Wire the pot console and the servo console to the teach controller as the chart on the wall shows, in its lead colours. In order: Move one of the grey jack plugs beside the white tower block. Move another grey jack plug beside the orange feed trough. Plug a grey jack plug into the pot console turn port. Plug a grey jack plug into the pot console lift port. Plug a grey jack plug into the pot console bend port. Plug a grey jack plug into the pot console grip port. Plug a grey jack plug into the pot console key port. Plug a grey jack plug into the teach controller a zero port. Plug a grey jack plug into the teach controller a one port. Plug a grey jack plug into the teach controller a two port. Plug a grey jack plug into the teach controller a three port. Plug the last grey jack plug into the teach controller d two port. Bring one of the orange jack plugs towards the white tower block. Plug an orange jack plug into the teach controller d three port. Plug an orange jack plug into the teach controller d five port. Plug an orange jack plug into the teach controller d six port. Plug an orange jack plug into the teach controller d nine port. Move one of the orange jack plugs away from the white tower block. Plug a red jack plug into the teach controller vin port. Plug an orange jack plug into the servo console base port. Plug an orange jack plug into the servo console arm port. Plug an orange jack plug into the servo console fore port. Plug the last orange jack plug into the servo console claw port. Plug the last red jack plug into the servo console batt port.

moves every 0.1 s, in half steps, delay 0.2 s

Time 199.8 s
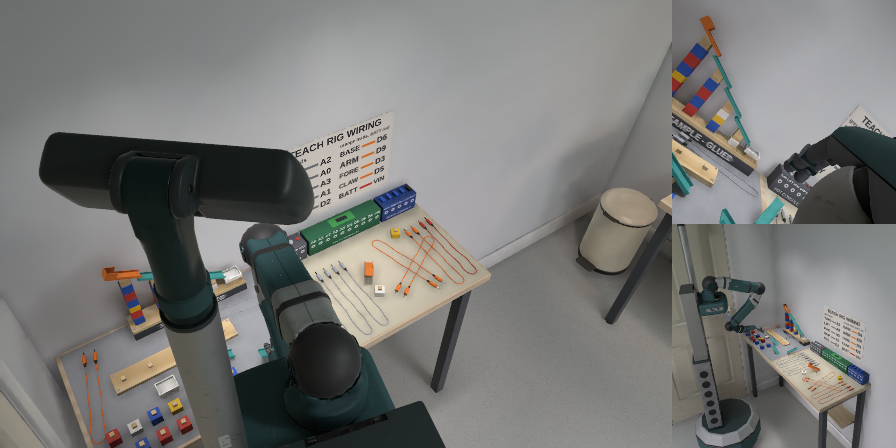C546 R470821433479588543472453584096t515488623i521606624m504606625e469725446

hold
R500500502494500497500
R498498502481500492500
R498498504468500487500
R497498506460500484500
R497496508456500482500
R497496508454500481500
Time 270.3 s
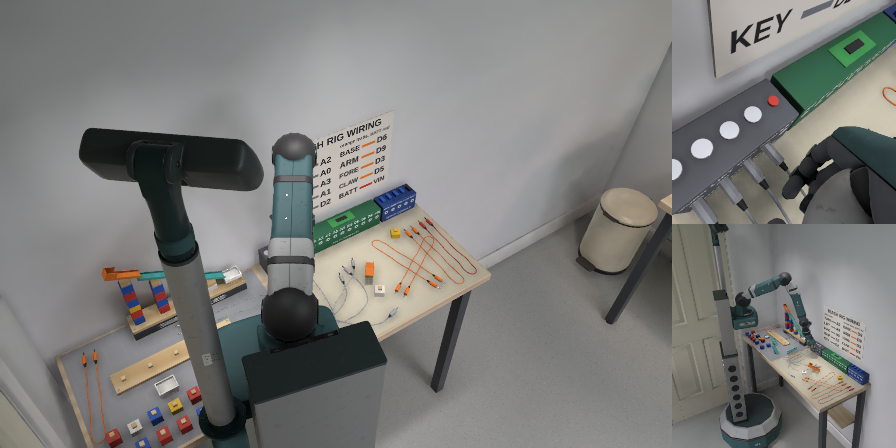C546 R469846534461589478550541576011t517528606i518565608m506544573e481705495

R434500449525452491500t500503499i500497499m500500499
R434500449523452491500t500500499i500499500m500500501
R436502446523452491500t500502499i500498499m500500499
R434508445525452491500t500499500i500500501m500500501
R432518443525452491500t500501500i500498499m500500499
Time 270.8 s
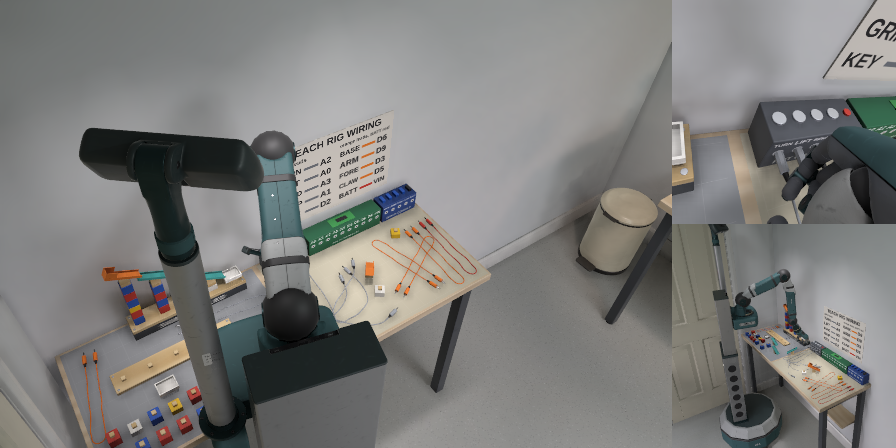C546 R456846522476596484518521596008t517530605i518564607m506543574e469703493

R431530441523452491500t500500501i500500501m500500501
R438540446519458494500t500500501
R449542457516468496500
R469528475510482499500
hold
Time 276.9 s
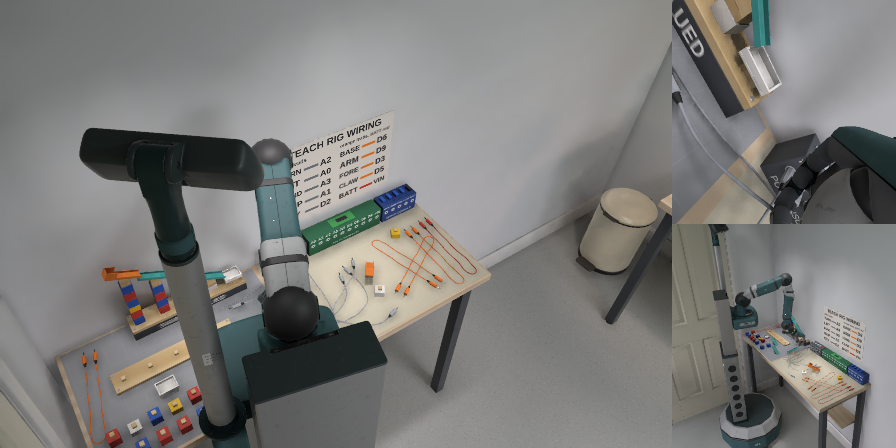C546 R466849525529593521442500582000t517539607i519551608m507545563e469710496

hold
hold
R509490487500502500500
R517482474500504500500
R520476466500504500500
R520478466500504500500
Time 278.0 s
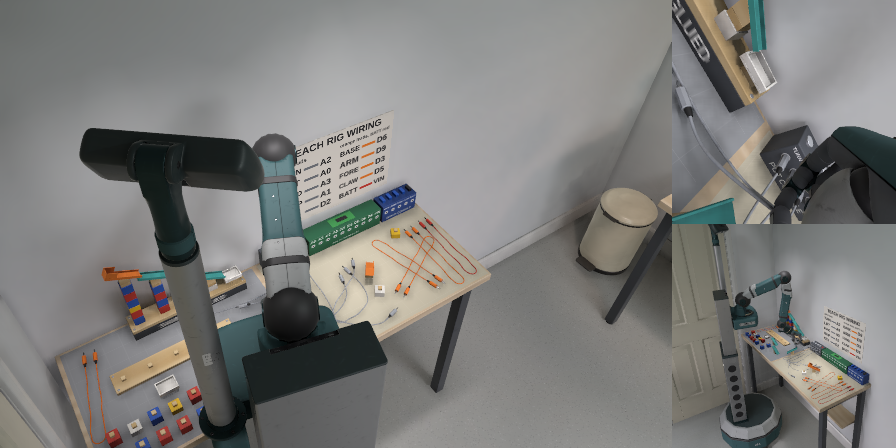C546 R470844517530593520445500583000t517539607i519551608m507545563e471706495

R477522529
R484514518500496500500
hold
hold
hold
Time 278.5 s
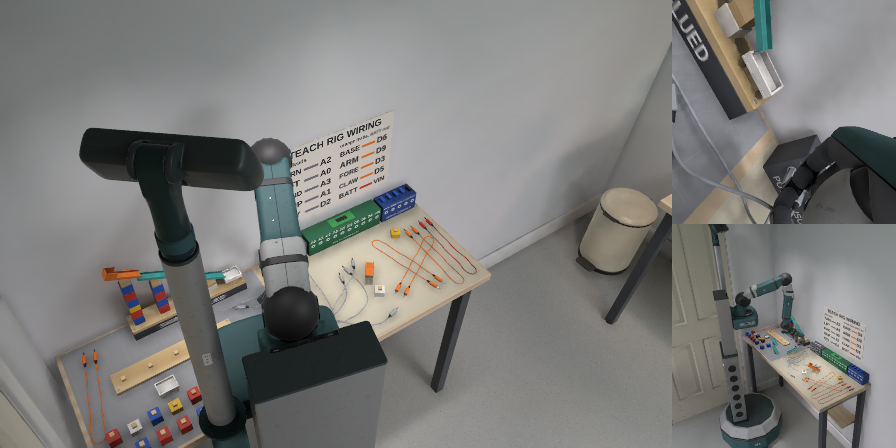C546 R465849523529593521442500581000t517539607i519551608m507545563e469710496

hold
hold
hold
hold
hold
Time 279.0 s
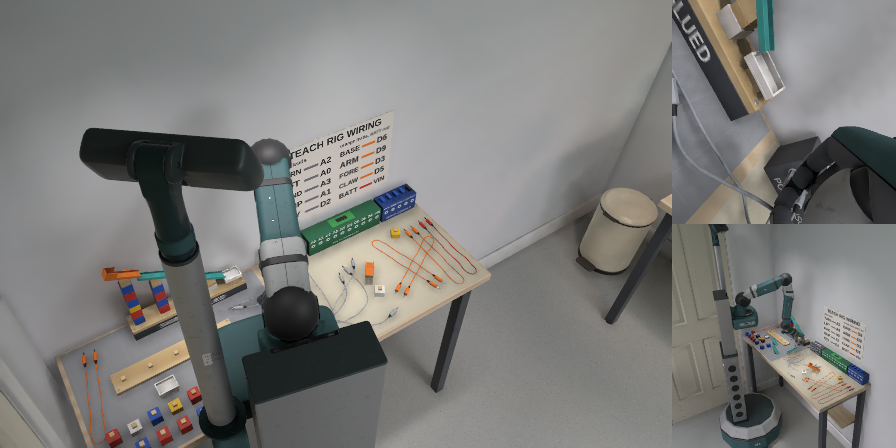C546 R465849523529593521442500581000t517539607i519551608m507545563e468710496

hold
hold
hold
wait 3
R493478491500498500500
R486458479500496500500
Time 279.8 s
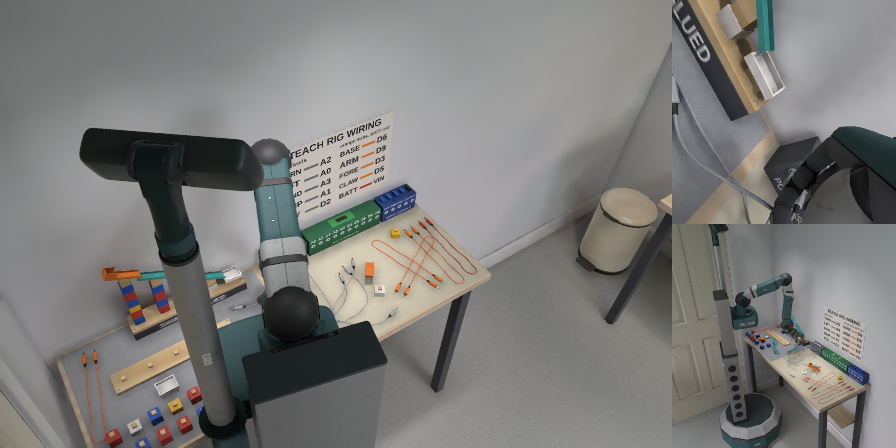C546 R465849523529593521442500581000t517539607i519551608m507545563e468710496

R483446474500494500500
R483444472500494500500
R481444472500494500500
R481446472500492500500t501511494i502490493
R481450472500492500500t502512493i503489492
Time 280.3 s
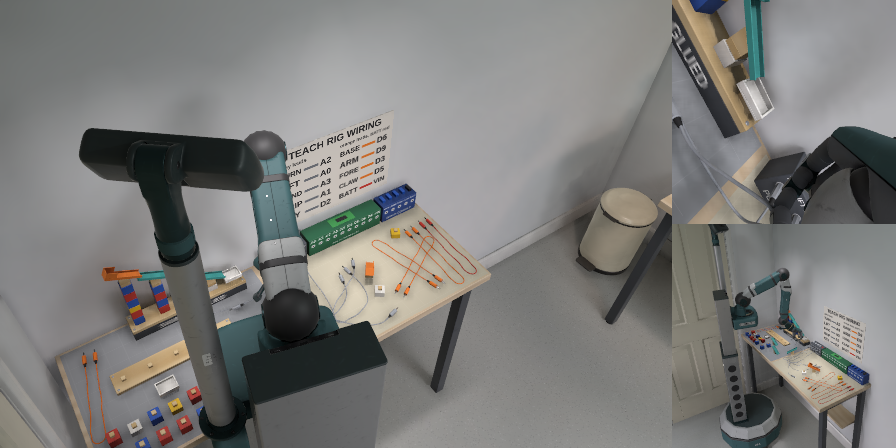C546 R461837518528593522438500578000t518539607i519551608m507545563e466697489

R479456470500492500500t501510494i502490493
R478466468500492500500i502491494
R476476466500490500500t501509494
R477488468500490500500t501509495
R479498472498492500500
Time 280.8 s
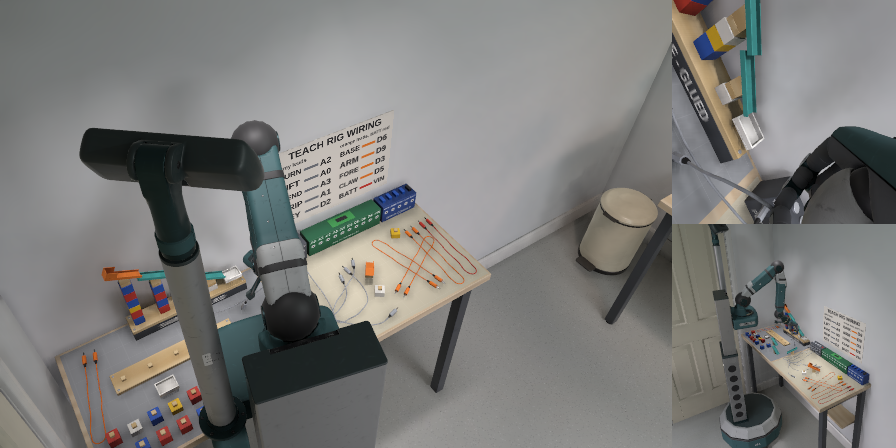C546 R455825509526593525432500573000t517539607i519551608m507545563e463687480

R488514483498496500500
R495526494
R500532502
R505534506500502500500
R509536513500504500500
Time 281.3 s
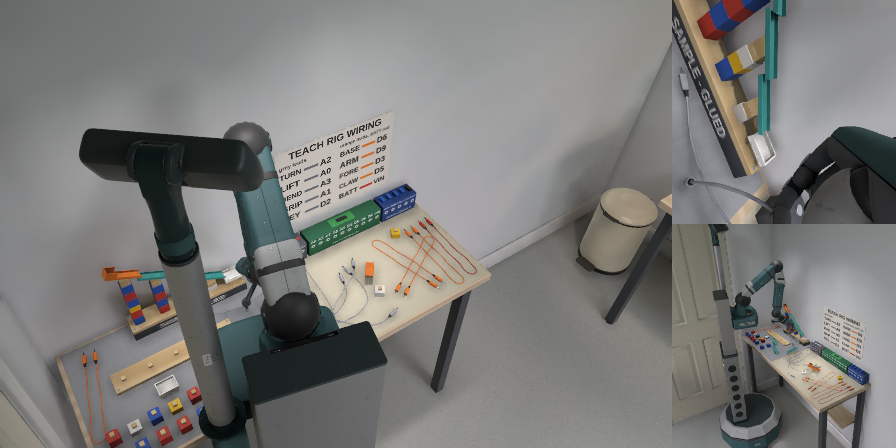C546 R452829505525593525429500570000t517539607i519551608m507545563e459691482

R514536521500506500500
R519534526500508500500
R521532530500508500500
R523532532500510500500
R523532532500510500500
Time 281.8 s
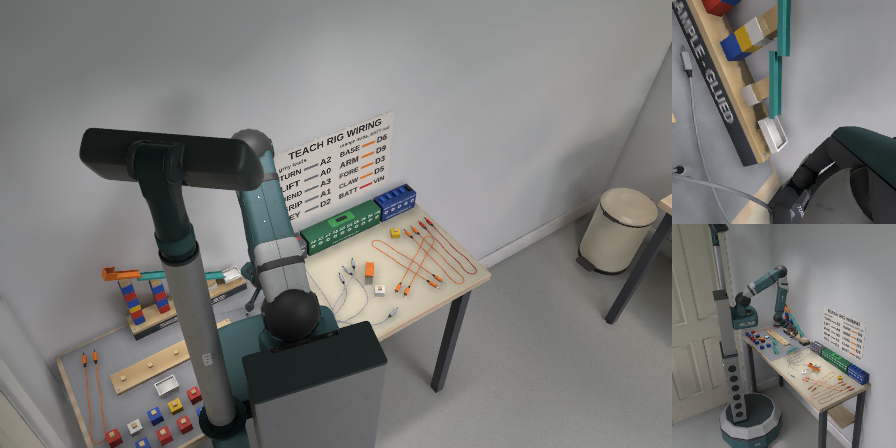C546 R456839511527593524433500574000t517539607i519551608m507545563e461700489

R524532534502508500500
R524532534502508500500
R523532532500508500500
R521528530500508500500
R514518519
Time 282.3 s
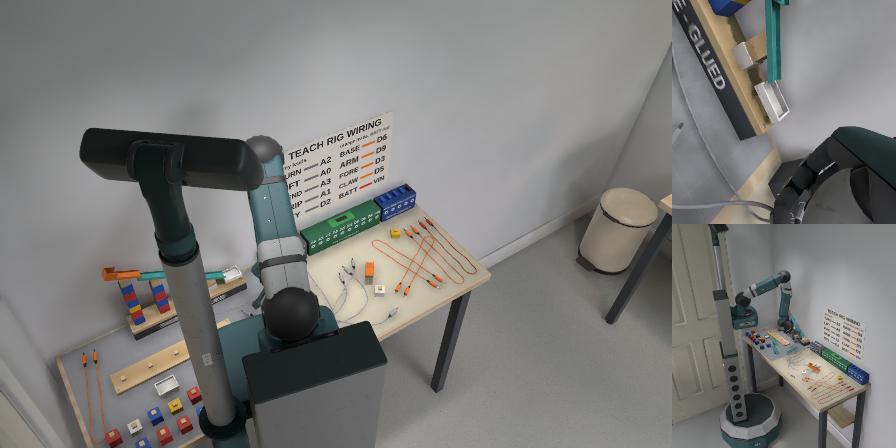C546 R462846518528593522439500579000t517539607i519551608m507545563e466709495

hold
hold
hold
hold
R500500502
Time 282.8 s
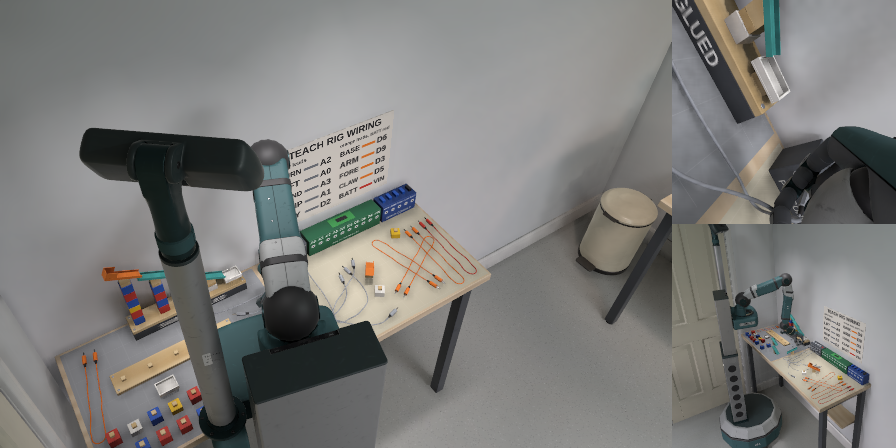C546 R464850522529593521441500581000t517539607i519551608m507545563e468711496

hold
Rt501508495i502492495
Rt501503497i501498497m500500502
Rt500495499i499509499m500499507
Rt500489500i498515500m500500507
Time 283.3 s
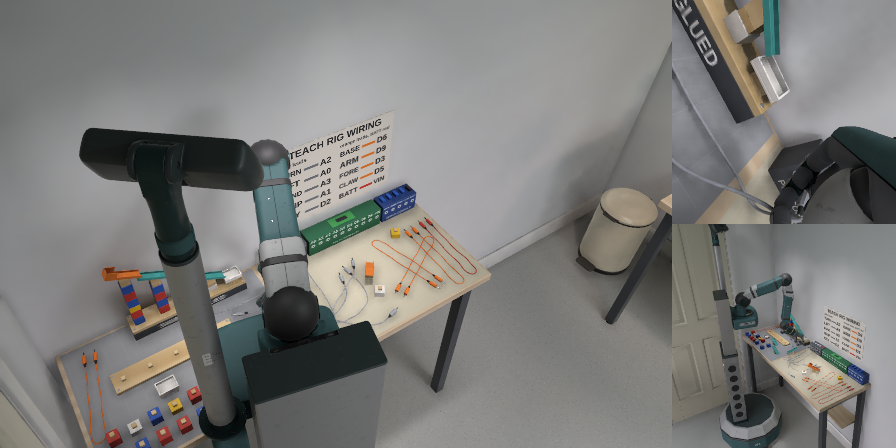C546 R464850522529593521441500581000t517539607i519551608m507545563e468711496

Rt500487501i498515500m500499505
Rt500491501i499509500m500500502
Rt500497500m500499505
hold
R500496498
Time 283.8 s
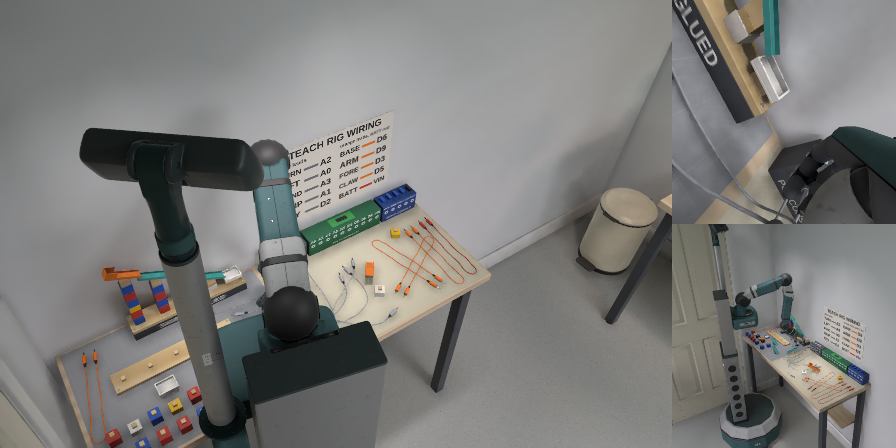C546 R464850522529593521441500581013t518527607i517567607m507543571e468711496

R495486494498502504500
R489478491497508508500i500499500
R478484482494518519500
R471494475491526527500t500501499
R467498471489532533500
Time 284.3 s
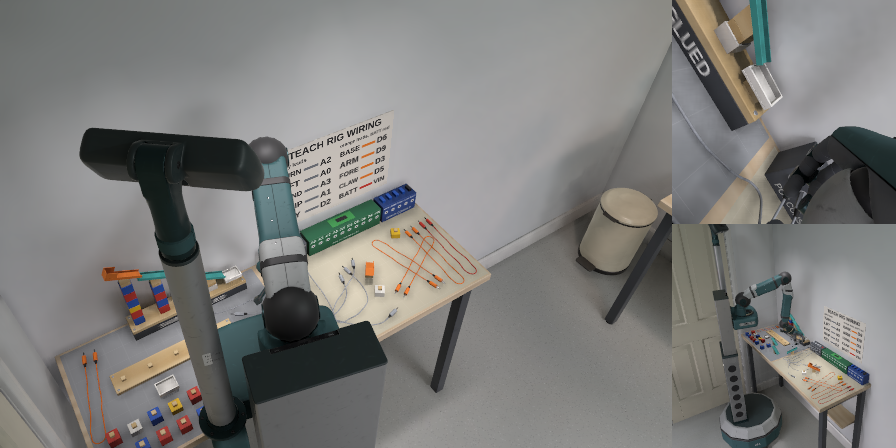C546 R461846519521596516448497586012t518527607i518566607m507543575e467708494

R467500471490534535500
R467502471490536535500
R467506471488536536500
R467514469485536534500t500503499i500497499m500500498
R467524469487532532500t499500500i500499500m500501500
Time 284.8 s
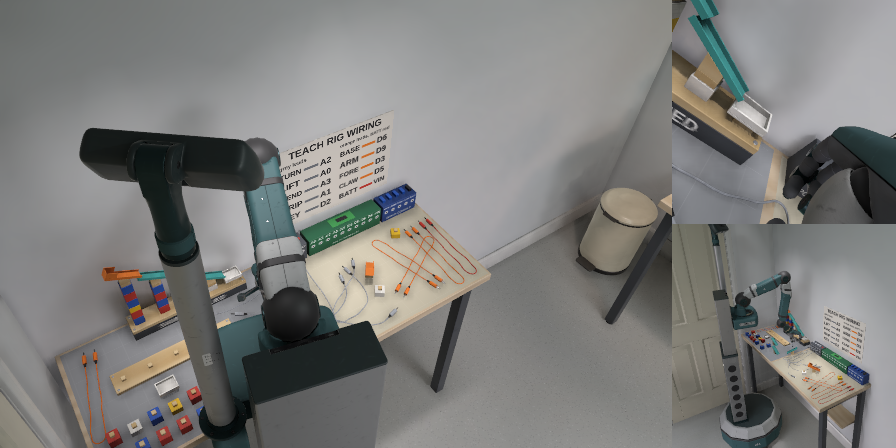C546 R451847511493600504479495598011t518528606i518566607m507543575e461709494

R469534471489526527500t500502500i500498500m500500499
R475538476492518519500t500499501i500501501m500500501
R487524487495508511500
R494508497
hold
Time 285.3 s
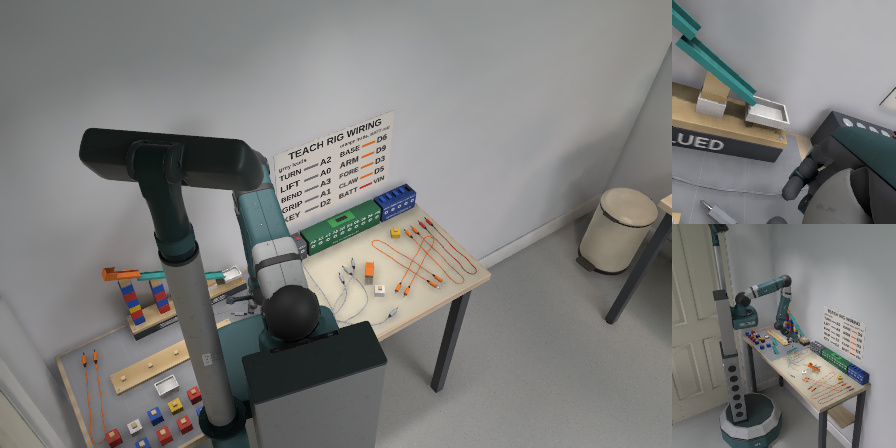C546 R445854505476597499497500600010t517529606i518565608m507543574e455718495

R500500500500500500500
R496506500
R479526496500494500500
R463546494500488500500
R461556494500488500500
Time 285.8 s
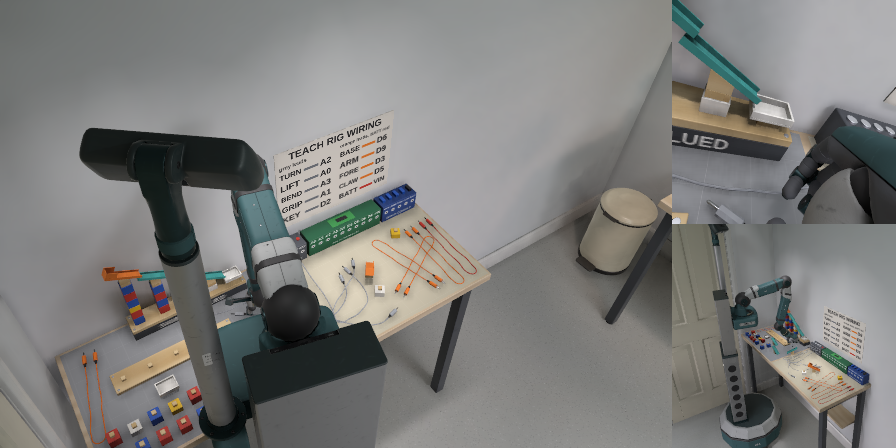C546 R443856505476597498495501600011t517529606i518565608m507543574e454720495

R471552495500492500500
R486532498
R496514498t500505500i500495500
R500504500
Ri500495500
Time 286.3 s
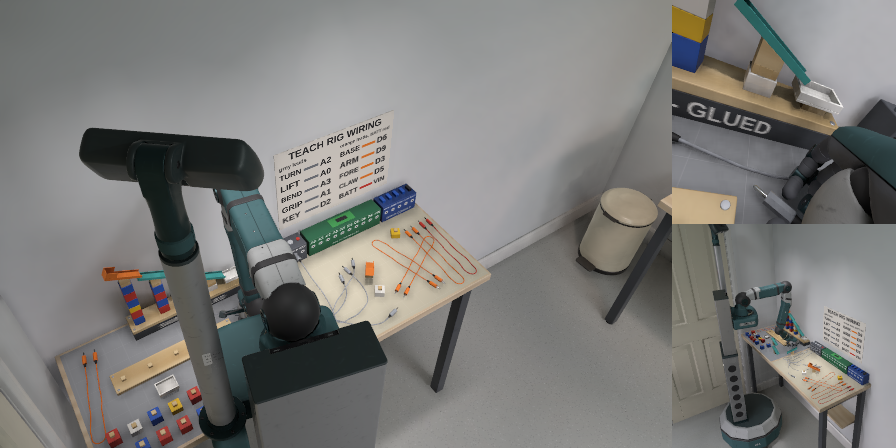C546 R437867504476597497489500599010t517529606i518565608m507543574e448730495

R504504502i501495500
R506504501500502500500i501495500
Rt500502500i501495500
Rt500498500i499500500
R502502498500500500500t500505497i501495497m500500498
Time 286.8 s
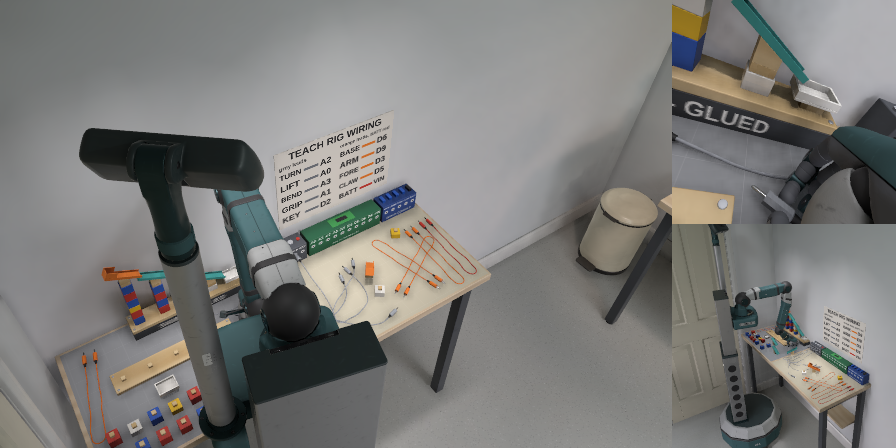C546 R437867504476597497490500600001t518534606i519557608m507543574e449730495

Rt501511494i502490493m500500497
Rt501515492i503487491m500500497
Rt501512494i502488493m500500497
Rt501509497i502491496m500500497
R500498500t501504499i501494499m500500497
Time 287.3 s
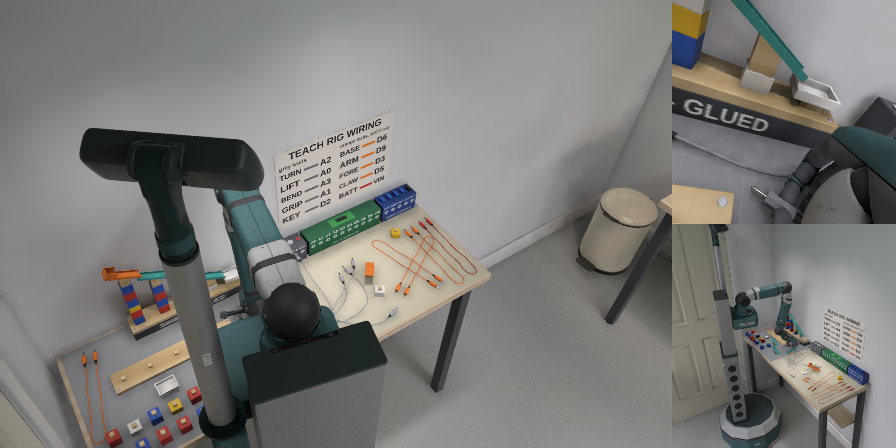C546 R438867504476597497490500600000t518536604i519556606m507543571e449731495

Ri500494498m500500497
R500498500t501505498m500500497
R500498500m500500497
R500496500
R500488500t501506497m500500497
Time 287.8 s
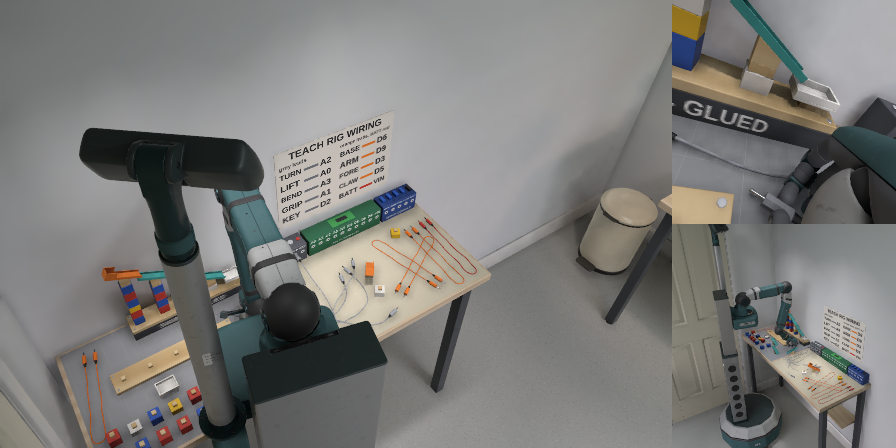C546 R437867504476597497490500600000t518535606i519556608m507543566e449730495

R500464500
R500436500
R498414502m500501499
R495402507i501493496m500502499
R493398507t501508496i501492495
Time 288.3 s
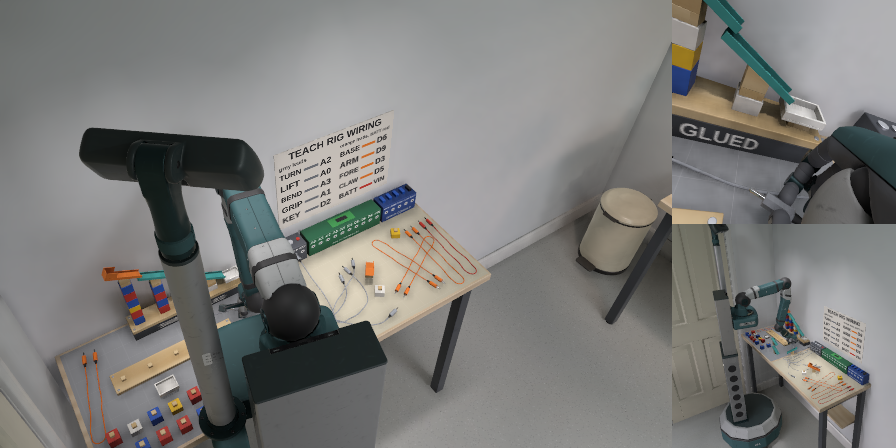C546 R437852505476597498490500600000t518535606i519556608m507544563e450718493

R493396509t501510495i501490494
R497394510t501511494i502489493
R508402517500504500500t502513494i503488493
R534428533500512500500t502514493i503487492
R560458550500520500500
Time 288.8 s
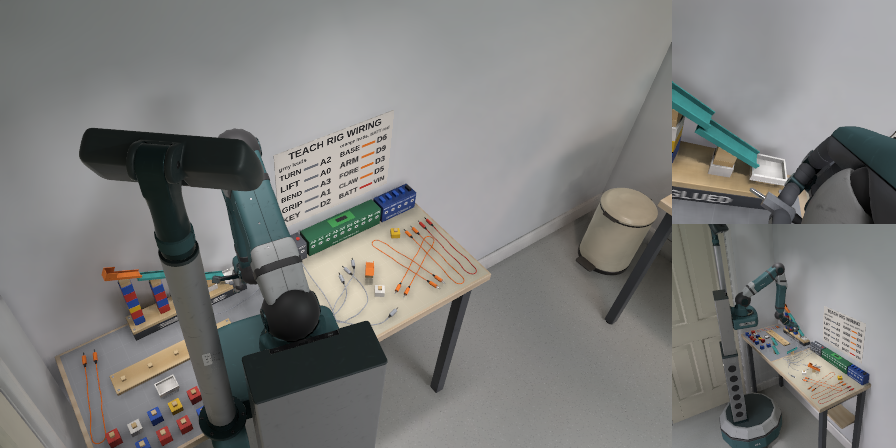C546 R438825508475597498492500600000t518535605i519555607m507545562e456689480

R577490560500524500500t502510495i502491494
R587510561498526500500t502508496i502492495
R591518561498528500500t502510495i502490494
R591522563498528500500t501512494i502489493
R593530560494532505500t501513493i502487492
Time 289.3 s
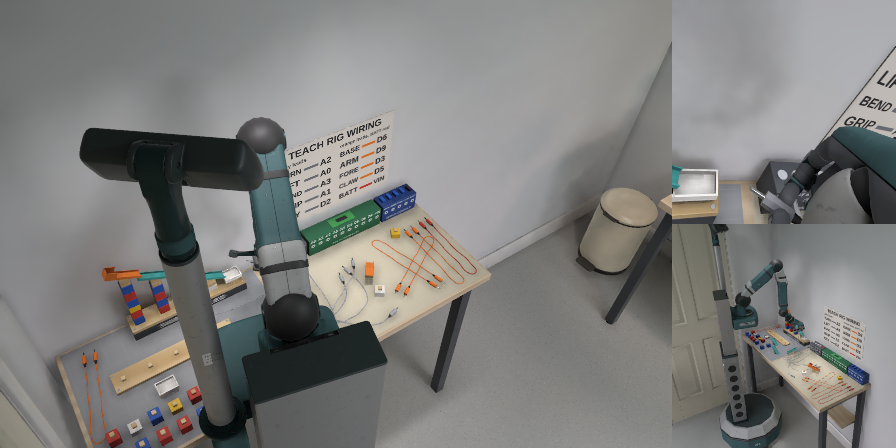C546 R456824522475597502513501599000t519535606i519555607m507545562e470686482

R591538557487538509500t501514492
R584544549481544514500t502514492i501486491
R573548541478546516500t502516492i502485491
R562550534476546519500
R553548527474546519500
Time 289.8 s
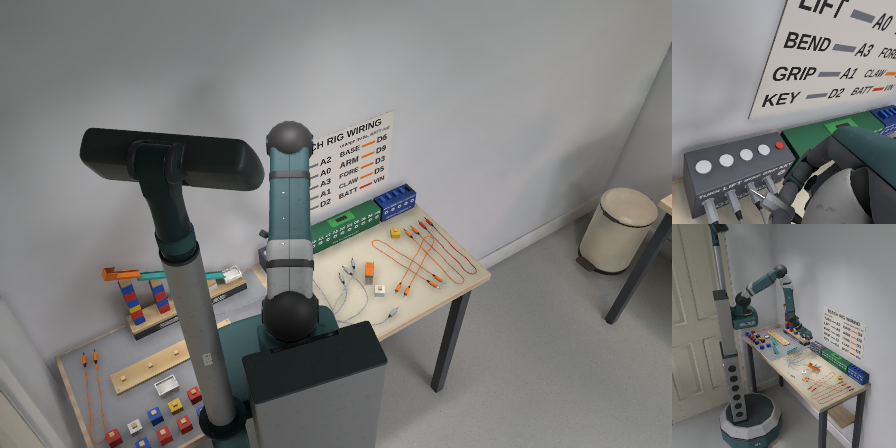C546 R476834535466594500545517588000t518536606i520555607m507545562e483695489

R551548523474544517500
R547550523475544515500
R541556526477542514500
R529558531479536512500
R510556535487520507500
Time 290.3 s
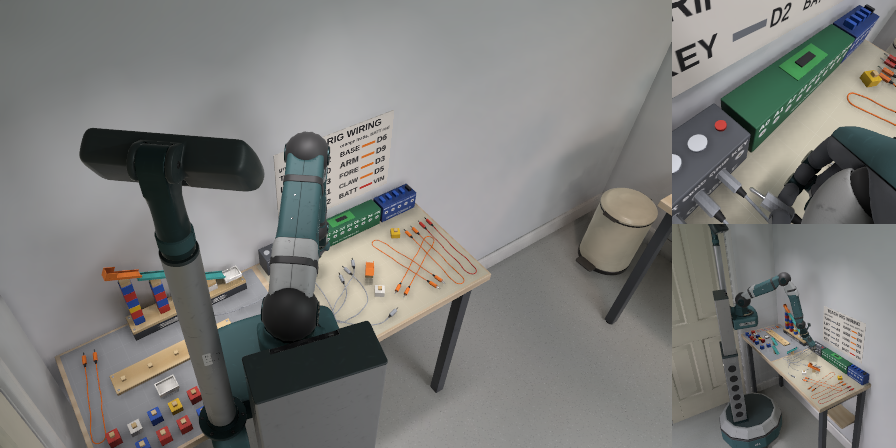C546 R487848542451587496571543556000t518536606i519555608m507545562e491707496

R495546533
R494524519
R499506506
R502500500500500500500t502511494i502489493
Rt501506497i501493496m500500499
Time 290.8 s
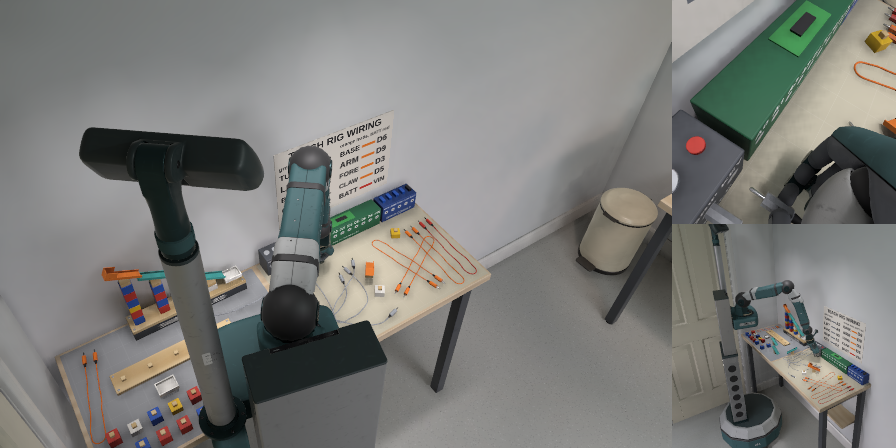C546 R487857548448585495574548547000t518536606i519555608m507545562e491718499

hold
Ri499492496
Ri501493496m500500501
hold
R497500506498500500500
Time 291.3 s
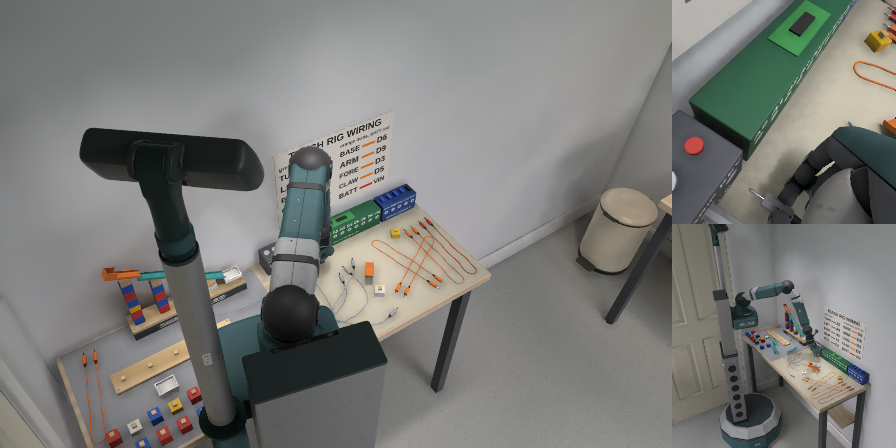C546 R487857548447585495574548547000t518535606i519555608m507545562e491718499

R493502513494498501500
R490502517494496501500
R490502517
R490500515498498500500
R490500515
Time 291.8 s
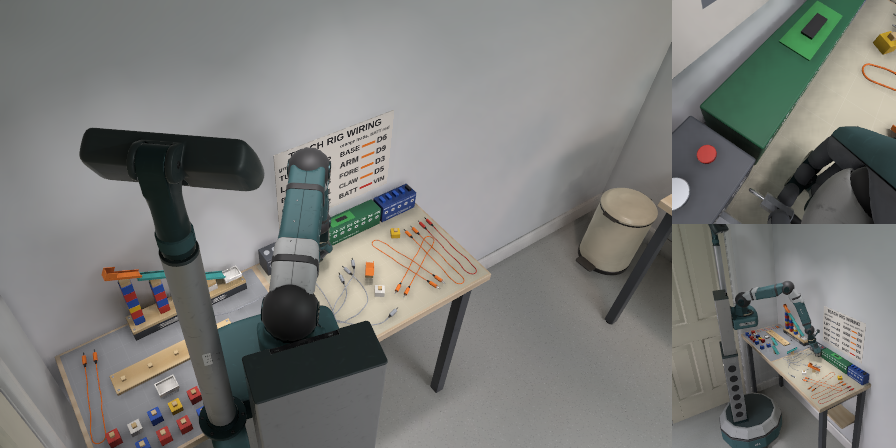C546 R485857551447585491573550547000t518535606i519555608m507545563e490720500

R493500511500498500500
Rt502508496i502492496
Rt502510495i502491494
Rt502512494i502489493
Rt502514493i502487492
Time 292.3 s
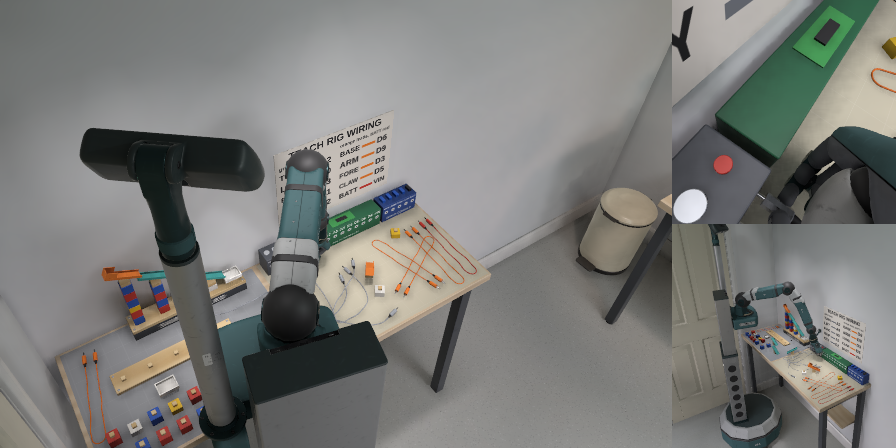C546 R484857553447585490572550547000t518535606i519555608m507545563e489721500

R496500504500502500500t502515492i502485491
R491498511500504502500t502515491i501484489
R490498515t503514493i502486491
R492500517t503515491i503485489
R492500517500500500500i503485490
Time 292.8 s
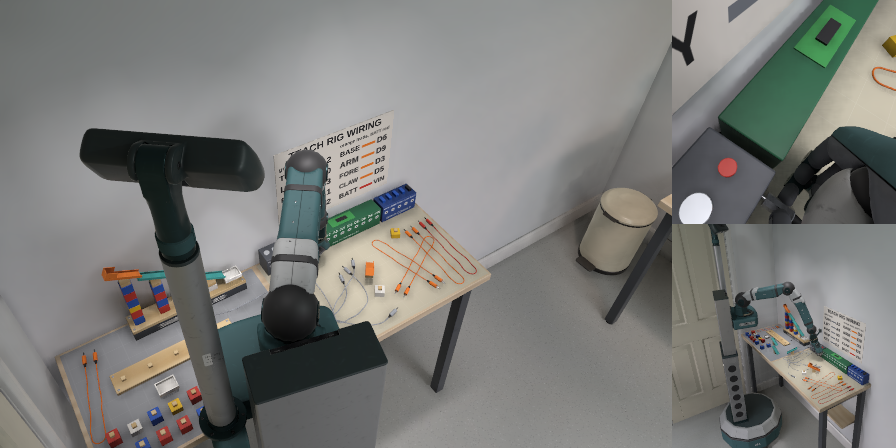C546 R483857554447584491573551546000t517536606i519556608m507545563e488722501

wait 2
R495500511
R497500508
R500500502
R502500498500500500500t503512494i502488492
R502500498t501504498i501496498
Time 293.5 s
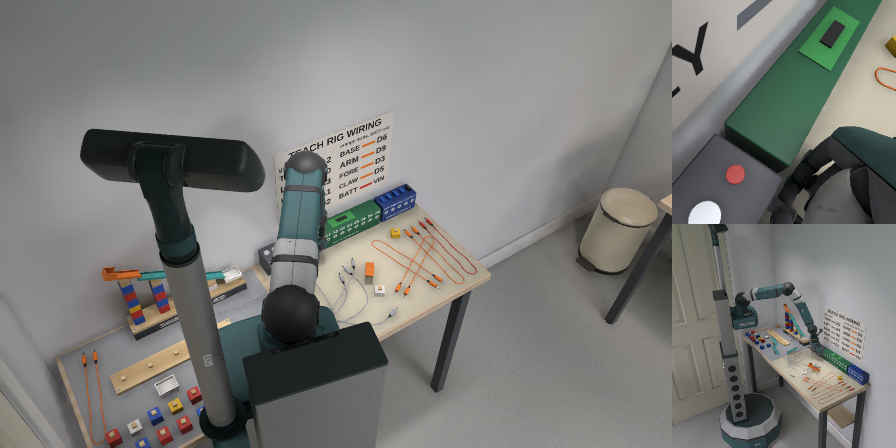C546 R483857555447584491573551545000t517536606i519556608m507545563e488722501

R502498498t499499500i500501500
R510486499500502500500t499496501i500503500
R522472496500504500500t499495501i499505499
R537456484500506500500t500492501i499509499m500499505
R547450473502504498500t500496500i498507500m500498507
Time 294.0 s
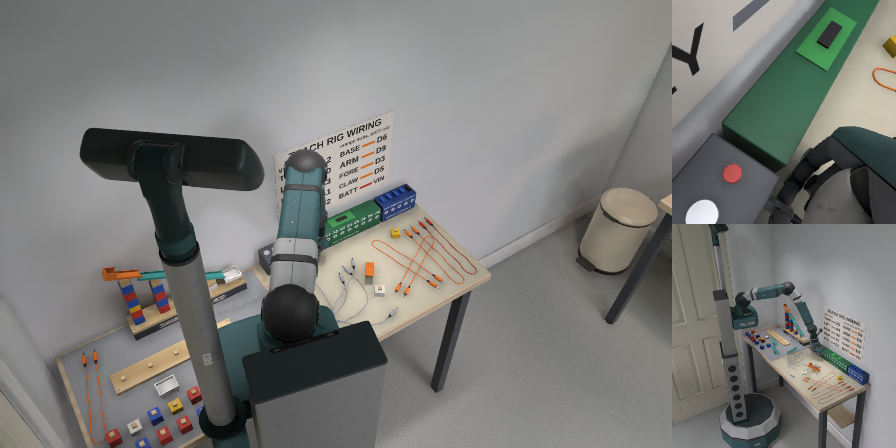C546 R484855554446584492574551544003t517534606i519558608m507545563e489719500

R551460470507488493500t501497499i499505500m500498507
R548478475511472489500t500498499i499503500m500500506
R540492482514460484500t500498500m500500505
R535498484516456480500t500498500
R531498485516454478500i500501500
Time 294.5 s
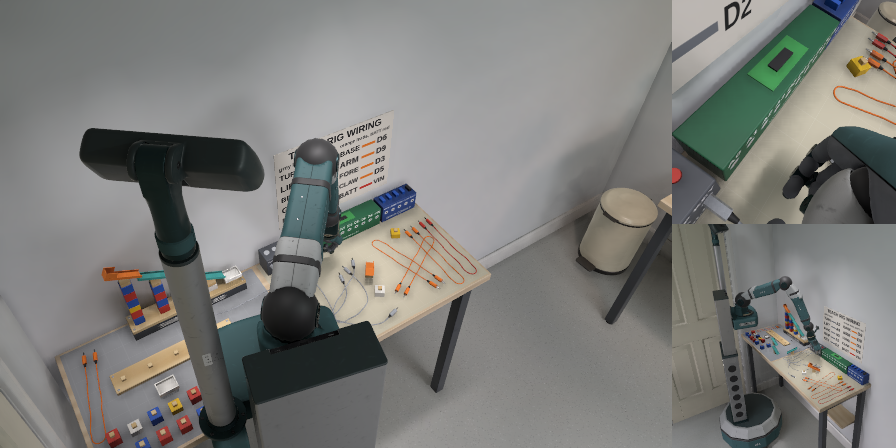C546 R496846548452587492571544555013t517527606i517567608m507543572e497709495

R531498485514454476500t500498500i500502500
R529500485513454474500
R529502485513456472500t500498500
R529504485513456472500
R529508485513458470500t499498500i499502500
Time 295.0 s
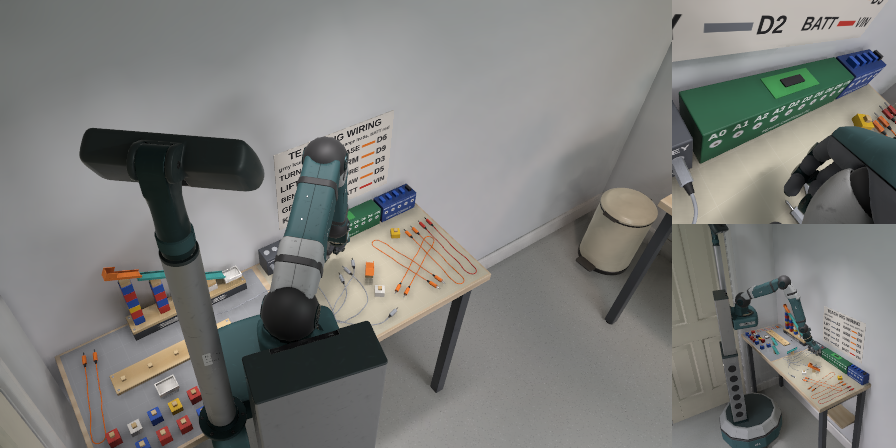C546 R505846544476596489548522585016t517525606i517569608m507543574e500707494

R530516483511458469500
R530522481511460467500
R528530483509468471500
R525534485506476477500
R515524492502486486500
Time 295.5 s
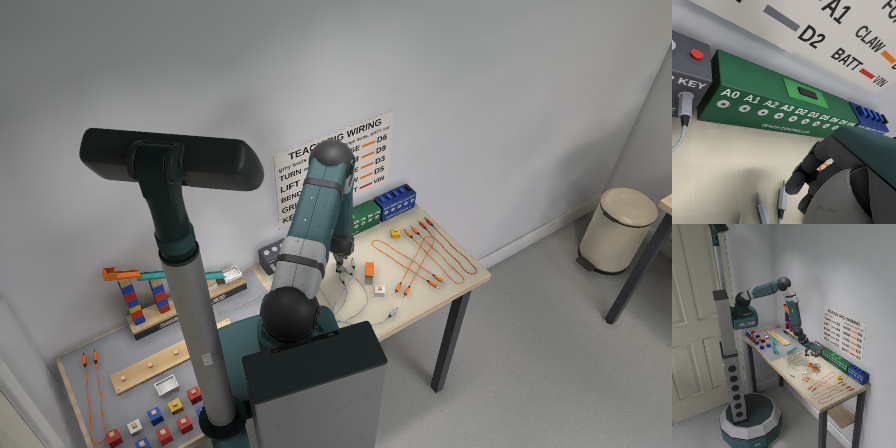C546 R514851540509599496514502599020t516523606i517571608m507543574e504712495

hold
hold
hold
R487514513501506506500
R475530527501510512500
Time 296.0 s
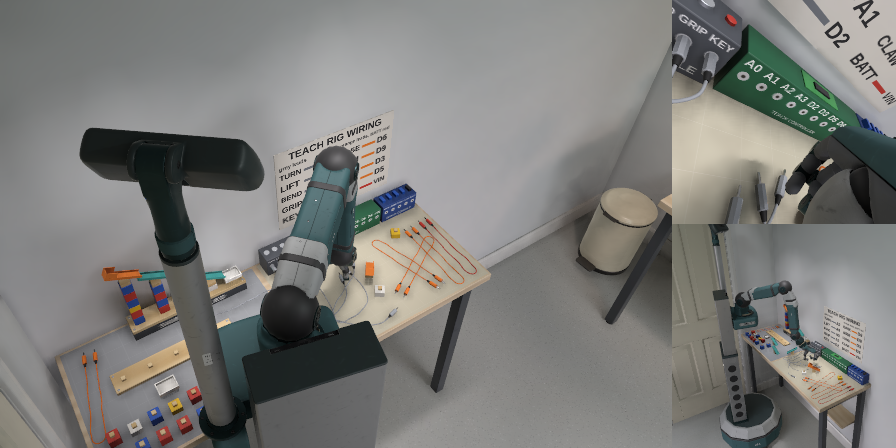C546 R516854539516599498507501600020t516523606i517571608m507543574e505715496

R467540534501512514500
R469542531503510514500
R480538520503506508500
R493530507500504504500
R500520496501508506500
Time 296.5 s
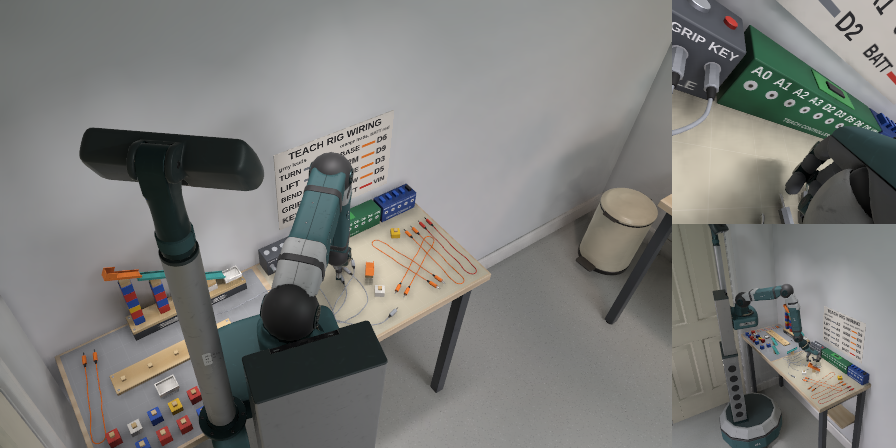C546 R510864546506600499516500599020t516523606i517571608m507543574e502725499

R503512490503516510500
R508506483506526517500
R512504479506536521500
R513502474509538523500t500503499i500497499m500500499
R513502472510538523500t501506499i501493498m500500497
